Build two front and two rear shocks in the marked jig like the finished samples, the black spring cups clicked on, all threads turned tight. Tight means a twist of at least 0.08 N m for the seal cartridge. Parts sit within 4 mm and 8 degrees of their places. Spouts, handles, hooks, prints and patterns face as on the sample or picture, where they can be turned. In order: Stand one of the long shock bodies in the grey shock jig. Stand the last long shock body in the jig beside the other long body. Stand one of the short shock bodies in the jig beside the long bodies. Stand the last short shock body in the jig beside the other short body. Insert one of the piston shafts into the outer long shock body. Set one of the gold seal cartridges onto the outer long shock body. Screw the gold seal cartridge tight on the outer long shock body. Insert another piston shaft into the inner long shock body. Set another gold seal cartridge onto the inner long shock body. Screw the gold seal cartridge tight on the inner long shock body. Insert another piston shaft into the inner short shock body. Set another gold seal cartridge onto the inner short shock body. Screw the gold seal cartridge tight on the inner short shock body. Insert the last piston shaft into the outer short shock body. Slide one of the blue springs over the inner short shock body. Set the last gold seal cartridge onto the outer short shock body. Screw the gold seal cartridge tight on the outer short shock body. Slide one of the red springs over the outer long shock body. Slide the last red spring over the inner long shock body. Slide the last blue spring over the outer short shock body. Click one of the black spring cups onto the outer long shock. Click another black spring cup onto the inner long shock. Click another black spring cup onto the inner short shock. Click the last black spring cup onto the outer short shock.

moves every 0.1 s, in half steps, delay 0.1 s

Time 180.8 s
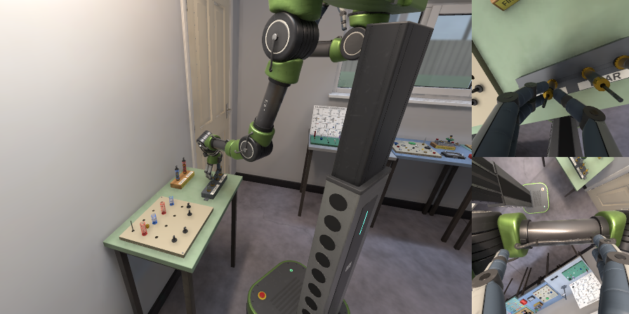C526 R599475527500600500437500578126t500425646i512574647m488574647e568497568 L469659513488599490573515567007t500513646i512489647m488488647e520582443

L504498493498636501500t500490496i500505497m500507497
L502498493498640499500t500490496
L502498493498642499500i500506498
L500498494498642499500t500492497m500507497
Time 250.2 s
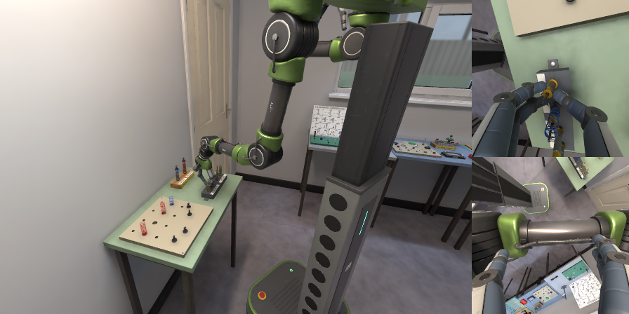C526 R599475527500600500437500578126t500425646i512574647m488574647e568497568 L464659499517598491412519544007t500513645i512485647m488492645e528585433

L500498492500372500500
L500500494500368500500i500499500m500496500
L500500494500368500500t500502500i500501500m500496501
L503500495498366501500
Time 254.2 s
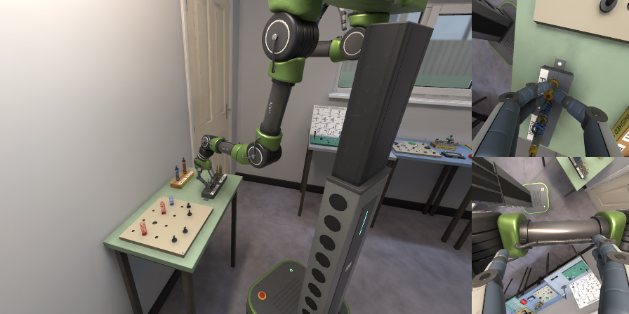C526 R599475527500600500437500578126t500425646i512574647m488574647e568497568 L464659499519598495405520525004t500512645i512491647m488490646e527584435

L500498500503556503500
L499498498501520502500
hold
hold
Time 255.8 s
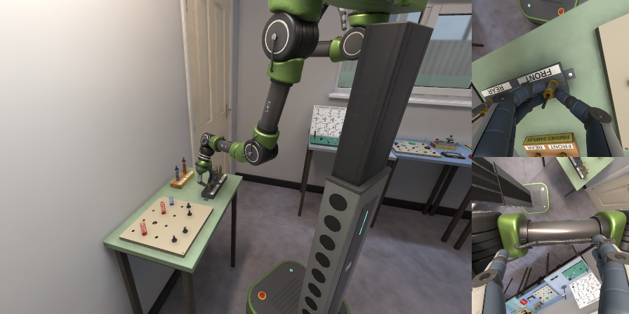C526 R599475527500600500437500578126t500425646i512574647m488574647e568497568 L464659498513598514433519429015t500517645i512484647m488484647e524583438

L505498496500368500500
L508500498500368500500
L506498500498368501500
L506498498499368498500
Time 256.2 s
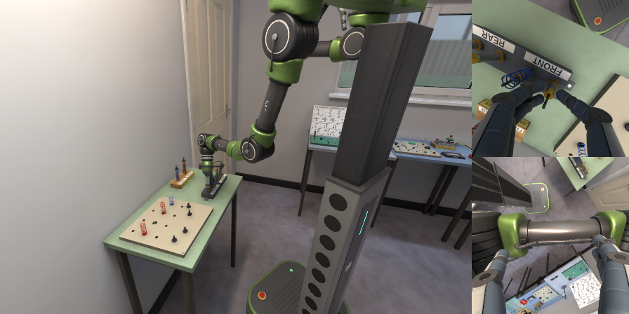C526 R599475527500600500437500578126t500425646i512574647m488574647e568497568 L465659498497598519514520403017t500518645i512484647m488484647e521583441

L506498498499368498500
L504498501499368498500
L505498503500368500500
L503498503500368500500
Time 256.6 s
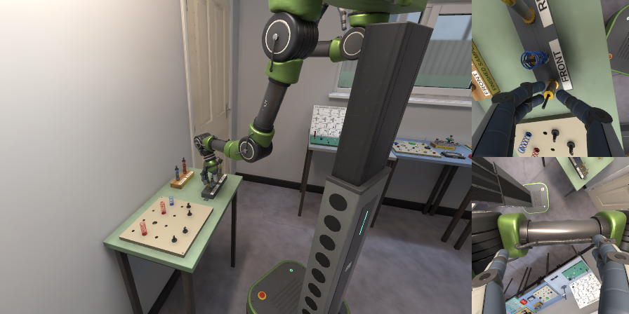C526 R599475527500600500437500578126t500425646i512574647m488574647e568497568 L466659499485598511579519442017t500518645i512484647m488484647e519582442

L503498503500368500500
L503498503499376498500t500497501i500505500m500504500
L502500499499414498500t500496501m500505500
Lt500496500i500506500m500505500
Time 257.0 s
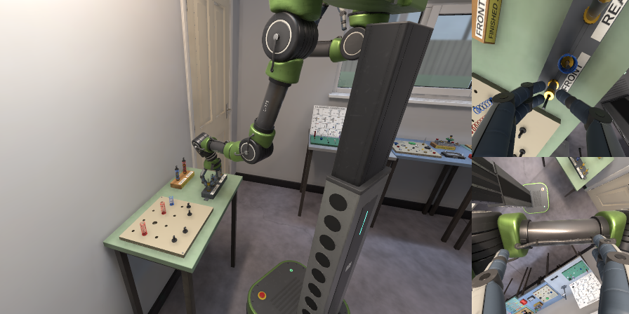C526 R599475527500600500437500578126t500425646i512574647m488574647e568497568 L466659499481598497597519513014t500517646i512486647m488485647e520583440

L501498498502494499500t500494500i500506500m500505500
L501498498502518501500t500494500i500506500m500505500
L501498496501560502500t500499500i500501500m500505500
L500500494501602502500t500497498i500504498m500502499
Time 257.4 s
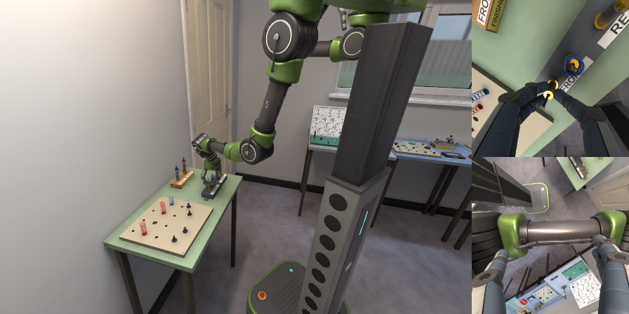C526 R599475527500600500437500578126t500425646i512574647m488574647e568497568 L466659499482598497597519517006t500513647i512489648m488490647e520583439

L500500492500632500500t500493497i500506497m500504498
L500500492499642498500t500489495i500508496m500505497
L498498492498644499500
L498498494498644501500m500506497
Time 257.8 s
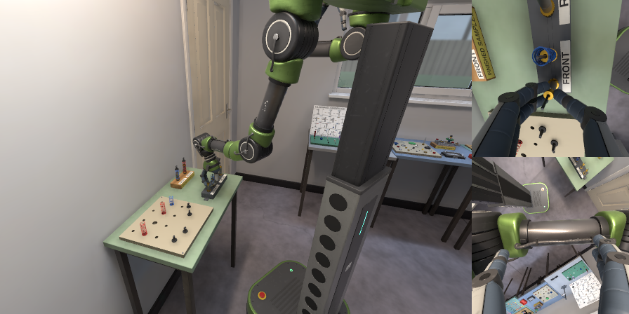C526 R599475527500600500437500578126t500425646i512574647m488574647e568497568 L465659498484598511582519446005t500512645i512490647m488490647e519582441

L497498497500646500500
L497498497500646500500t500492497i500508497
L495498497500646500500
L497498497498644501500
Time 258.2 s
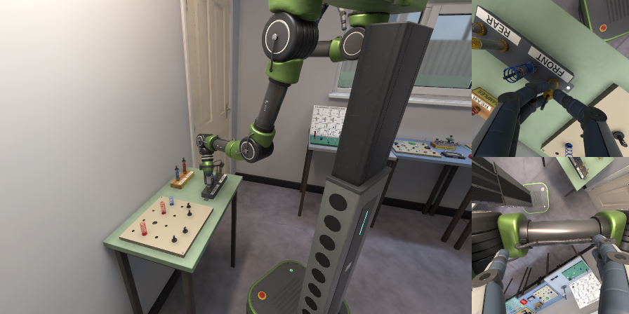C526 R599475527500600500437500578126t500425646i512574647m488574647e568497568 L465659498496598519521520404004t500512645i512490647m488490646e520582442

L496498499498644501500
L496498501499646502500
L497498503501646502500
L499500502501646502500
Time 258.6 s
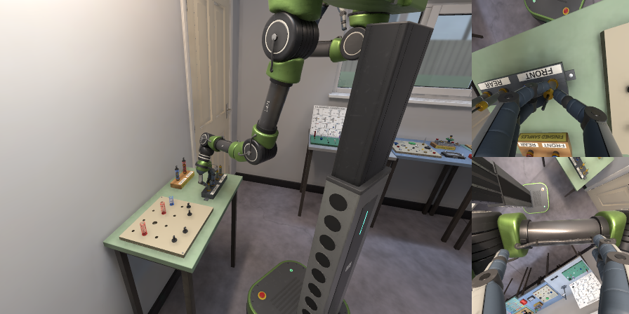C526 R599475527500600500437500578126t500425646i512574647m488574647e568497568 L464659498514598514432519429004t500512645i512490647m488490646e523583439

L501498502500644500500
L501500504500644500500
L501498504502642501500
L501500504502634501500
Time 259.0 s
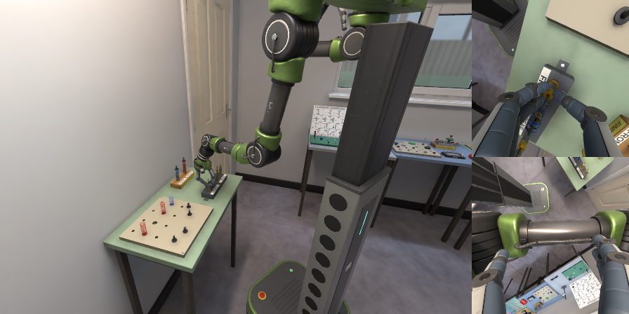C526 R599475527500600500437500578126t500425646i512574647m488574647e568497568 L464659499520598498402520507004t500512645i512490647m488490646e526584436

L501498502502596501500
L500498500501552502500
hold
hold
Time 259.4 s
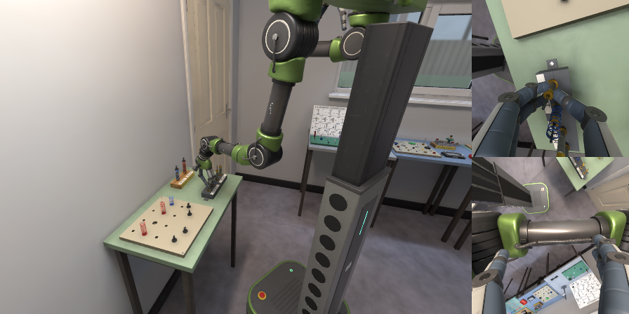C526 R599475527500600500437500578126t500425646i512574647m488574647e568497568 L464659500516598489419519556004t500512645i512490647m488490646e527585434

hold
L501498496502496499500t500493497i500506498m500505498
L501498496502488499500t500497499i500502499m500502499
L500498494502452499500t500501500i500499500m500499500
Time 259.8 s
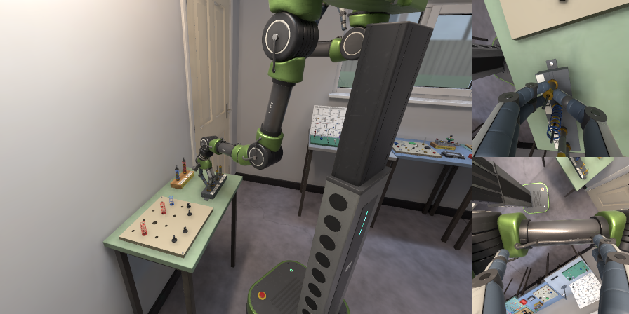C526 R599475527500600500437500578126t500425646i512574647m488574647e568497568 L464659499516598489419519556004t500512645i512490647m488490646e528585433

L500498494500412500500t500502500i500498500m500498500
L500498494500382500500t500503500i500497500m500497500
L500498494498370501500t500504500i500496500m500496500
L500498494498368501500t500504500i500495500m500496500
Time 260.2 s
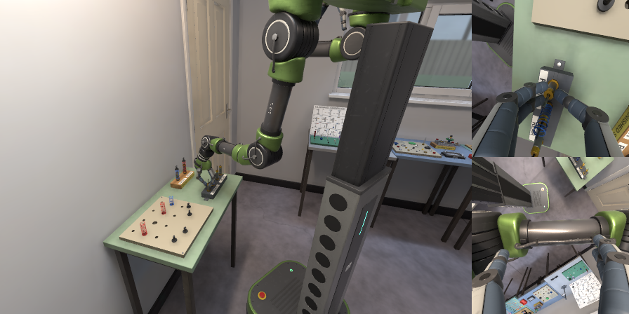C526 R599475527500600500437500578126t500425646i512574647m488574647e568497568 L464659499519598497404520518009t500514645i512488647m488488647e527585434

L500500494498368501500
L502500493500368500500t500501500
L503498495500368500500
L505498495498368501500
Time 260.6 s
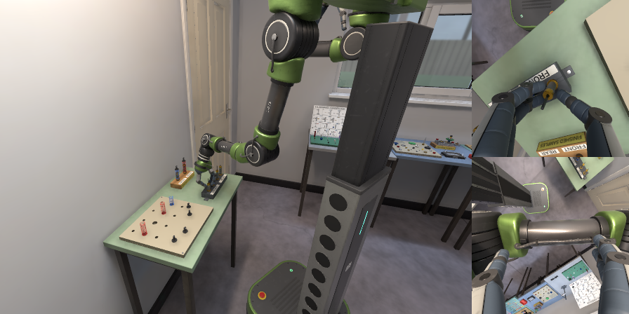C526 R599475527500600500437500578126t500425646i512574647m488574647e568497568 L464659498515598513426520436017t500518646i512483647m488484647e525584437

L505498496498368501500
L505498496498368501500
L508500498499368498500
L506498498499368498500
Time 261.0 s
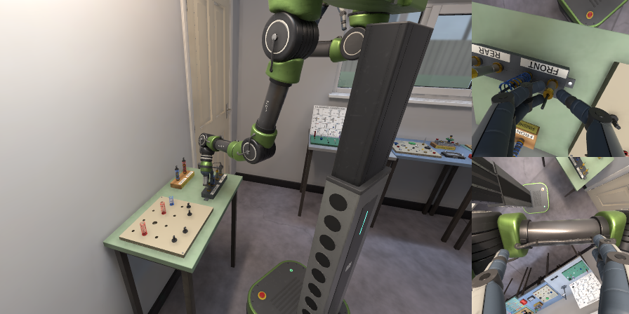C526 R599475527500600500437500578126t500425646i512574647m488574647e568497568 L465659498501598520495520402017t500518646i512483647m488484647e522583440

L506498498499368498500
L506498498499368498500
L504498501499368498500
L505498503499368498500
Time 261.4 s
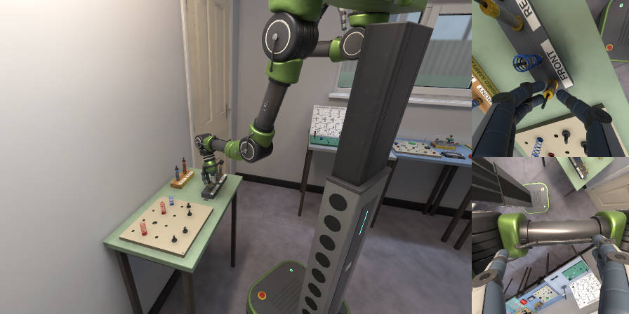C526 R599475527500600500437500578126t500425646i512574647m488574647e568497568 L466659498489598516559520422017t500518646i512483647m488484647e520582442

L503498503500368500500
L503498503500368500500
L503498503499376498500t500496500i500505500m500504500
L502498501499414498500t500495500i500506500m500505500
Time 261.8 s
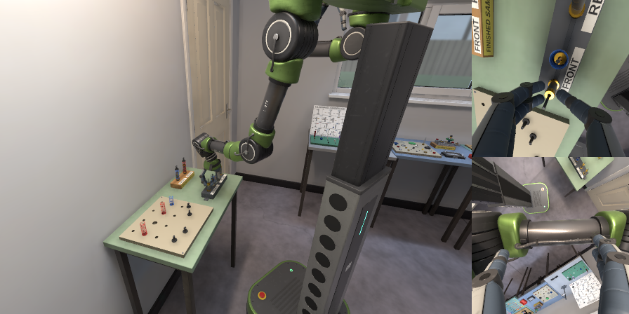C526 R599475527500600500437500578126t500425646i512574647m488574647e568497568 L466659499481598501598519497017t500518646i512483647m488484647e520582440

L502500499t500495500i500506500m500505500
L501500498502494499500t500495500i500506499m500505500
L501498496502518499500t500499500i500502499m500505500
L500498494501560502500m500506500
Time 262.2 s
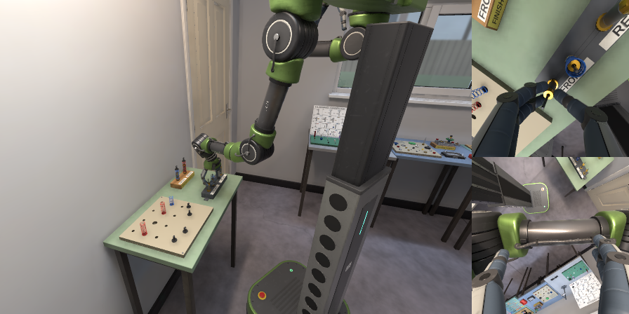C526 R599475527500600500437500578126t500425646i512574647m488574647e568497568 L466659499482598496596518522007t500513646i512489647m488489647e521583439

L500500494501602502500t500496499i500504499m500502499
L500500494501632502500t500492497i500506498m500503498
L500500494500642500500t500491497i500507498
L498500492498644501500t500491496i500507497m500504497
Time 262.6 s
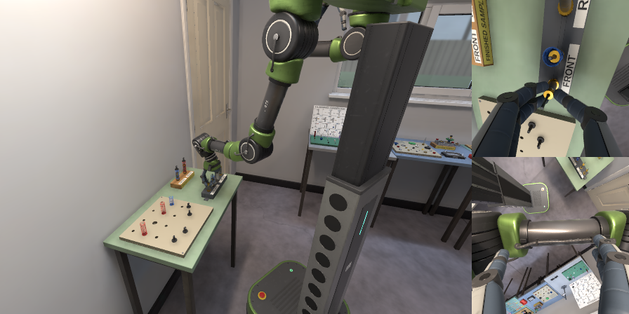C526 R599475527500600500437500578126t500425646i512574647m488574647e568497568 L466659498482598508591520465006t500513646i512489647m488491647e520582440

L498498494498644501500i500508497m500505497
L496498495498646501500t500491496m500506497
L495498497498646501500
L495498497498646501500
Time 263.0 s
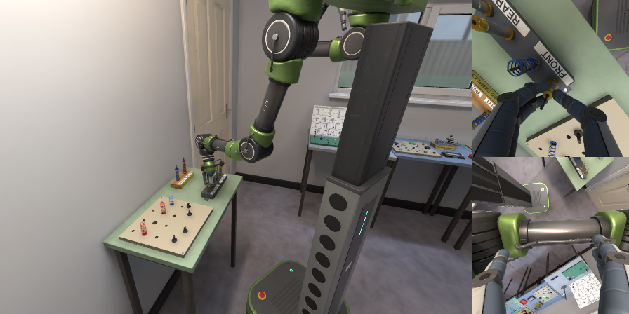C526 R599475527500600500437500578126t500425646i512574647m488574647e568497568 L465660498492598518542520411005t500512645i512489647m488490646e520582442

L496498499498644501500
L498498499500644500500
L498498501501644502500
L498498501501646502500
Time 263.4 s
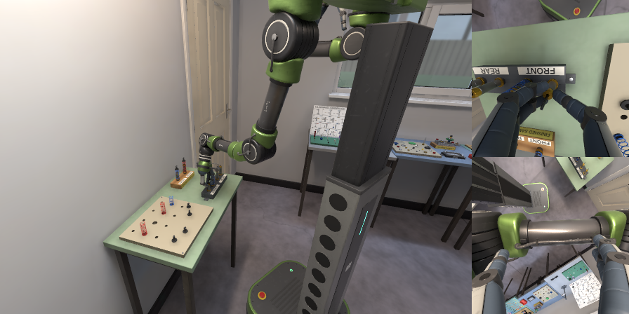C526 R599475527500600500437500578126t500425646i512574647m488574647e568497568 L464660498511598517449520416005t500511645i512489647m488490646e523583440

L498498501501646502500
L499498502501646502500
L501498504501644502500
L501498504501642502500
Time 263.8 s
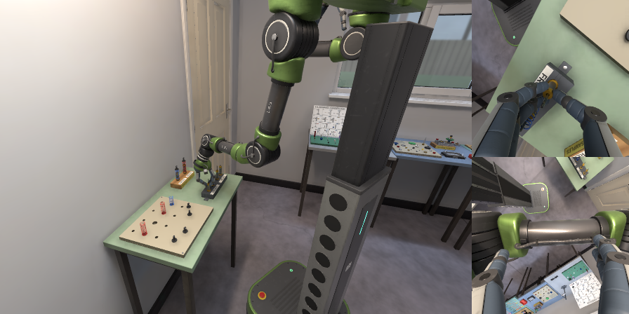C526 R599475527500600500437500578126t500425646i512574647m488574647e568497568 L464660499520598503403520486003t500511645i512489647m488493645e526584436

L503498503502634501500t500494498i500508497m500502500
L502498501502598501500t500498499i500504499m500499500
L502498499502554501500t500501500i500501500m500498501
L501498498502522499500t500502500i500500499m500495501
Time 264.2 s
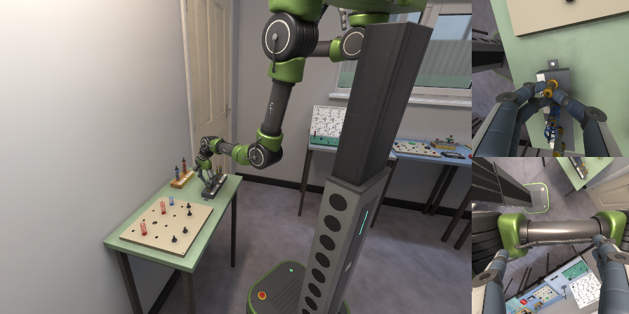C526 R599475527500600500437500578126t500425646i512574647m488574647e568497568 L464659499517598490415519550003t500511645i512486648m488495644e528585433

Lt500503500i500499499m500494501
Lt500504500i500498499m500494500
L502500499500500500500i500498499m500495500
Lt500501500i500497499
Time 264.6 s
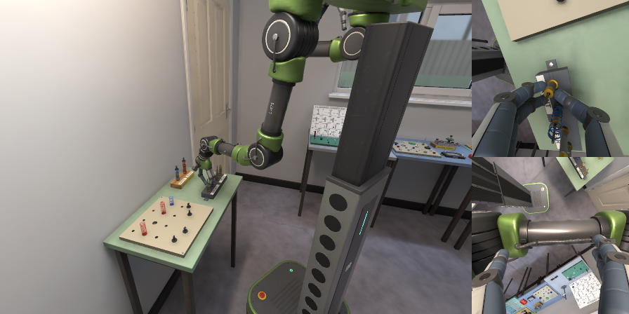C526 R599475527500600500437500578126t500425646i512574647m488574647e568497568 L464659499516598489421519558011t500515645i512485647m488489645e528585433

Lt500501500i500498500m500497501
Li500499500m500497501
Lt500501500m500497501
Li500501500
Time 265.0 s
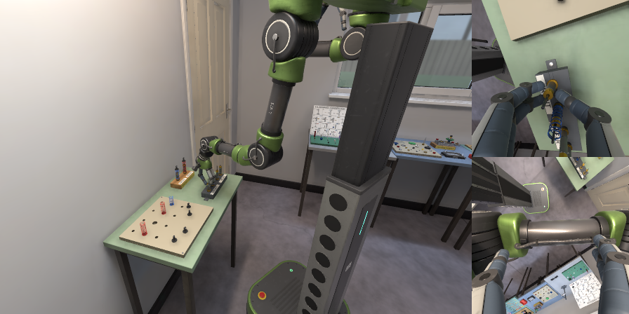C526 R599475527500600500437500578126t500425646i512574647m488574647e568497568 L464659499516598489421519558015t500516645i512482647m488486646e528585433

L501496498500492500500
L501490496501458502500
L501484496501420504500
L501480496502394506500
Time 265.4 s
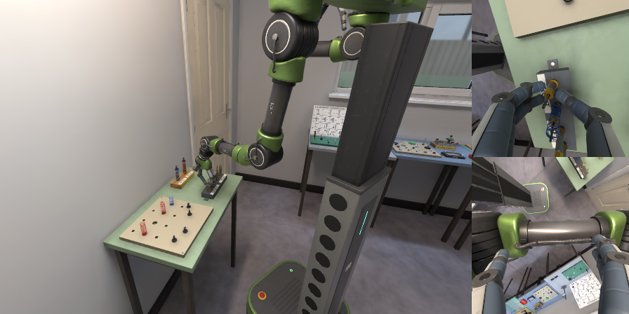C526 R599475527500600500437500578126t500425646i512574647m488574647e568497568 L464659499517598491413519546016t500517645i512483647m488484646e528585433

L501480498502384506500t500496500i500506499m500504500
L499484498500382506500
L498490501498382507500i500506500
L498496501497382505500t500496500m500504500
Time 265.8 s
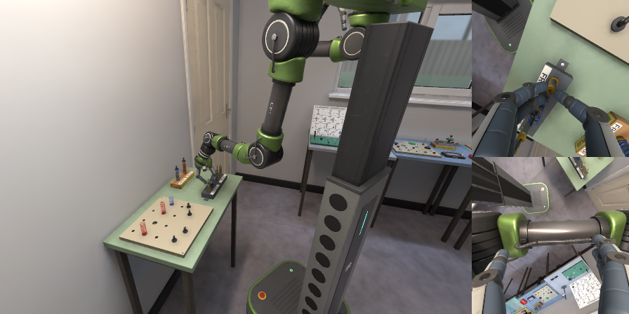C526 R599475527500600500437500578126t500425646i512574647m488574647e568497568 L464656499515599503403516481009t500514645i512488646m488487646e528585434

L498500501497382505500t500498499i500502499m500502499
L498498499497382505500t500498501i500501500m500502501
L497498497495390504500t500499499i500503499m500501499
L499498496496426501500t500498500m500501500
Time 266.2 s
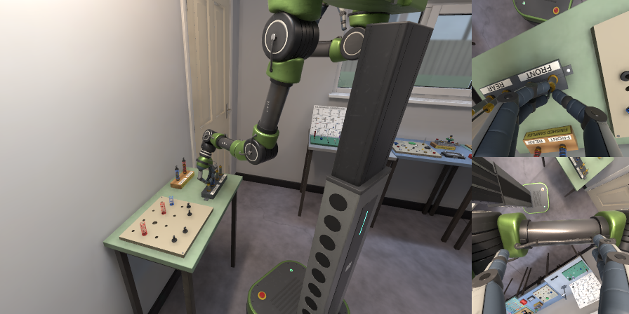C526 R599475527500600500437500578126t500425646i512574647m488574647e568497568 L464656499509599510432513428004t500511645i512490646m488489646e524583440

L499500496498462501500t500496500i500504500m500505500
Lt500497501i500504501m500503501
L502500499500498500500t500497501m500504501
L502498499t500500499i500500499m500500499
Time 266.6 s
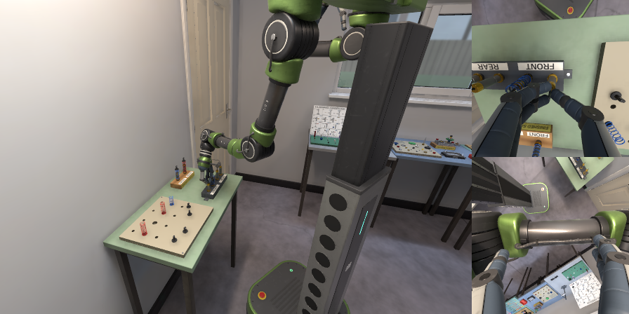C526 R599475527500600500437500578126t500425646i512574647m488574647e568497568 L463656499504599510460511409000t500508645i512493647m488493647e522582443

Lt500498499i500502499m500501499
Li500502498
Lt500496499i500504499m500502500
L499500498t500497499
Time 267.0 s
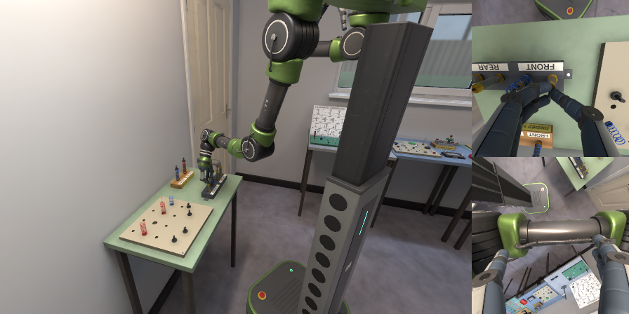C526 R599475527500600500437500578126t500425646i512574647m488574647e568497568 L463656499504599510460511409000t500508645i512494647m488494646e521582443

L501502498
L501508498
L503512497i500503499
hold
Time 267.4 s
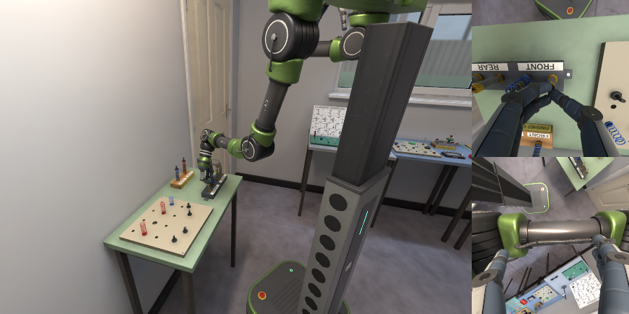C526 R599475527500600500437500578126t500425646i512574647m488574647e568497568 L463656499504599510459511409000t500507645i512494647m488495646e521582443

L501512498
hold
hold
hold
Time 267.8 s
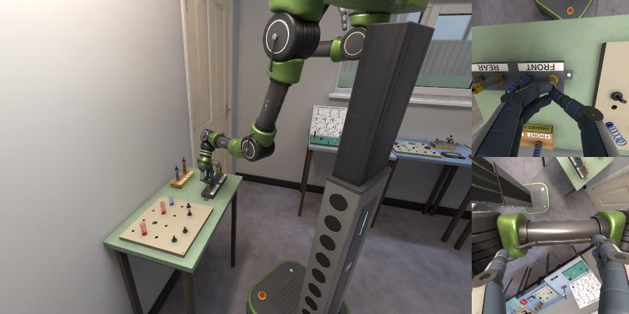C526 R599475527500600500437500578126t500425646i512574647m488574647e568498568 L463656499504599510459511409000t500508645i512494646m488495646e521582443

L503526495t500496498m500502499
L503538495500504500500t500492497i500506499m500504498
L503540495500528500500t500489495i500508498m500506497
L503540497500556500500
L504538499498578501500
